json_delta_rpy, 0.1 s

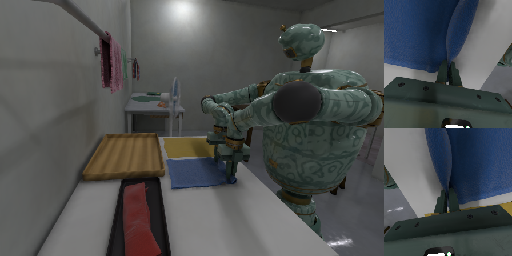R 369 -96 20, 2 1 -100, 100 1 2, 7. L 376 60 20, 1 -1 -100, -100 -1 -1, 7. Base. Camera 693 702 386, -23 -94 -26, -97 22 6

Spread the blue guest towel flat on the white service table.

{"right": {"position": {"x": 0.6, "y": 0.0, "z": 1.9}, "rotation": {"roll": 0.1, "pitch": 2.7, "yaw": 0.0}, "grip": 0.07}, "left": {"position": {"x": -1.7, "y": -0.1, "z": 2.5}, "rotation": {"roll": -0.4, "pitch": 2.5, "yaw": 0.0}}}
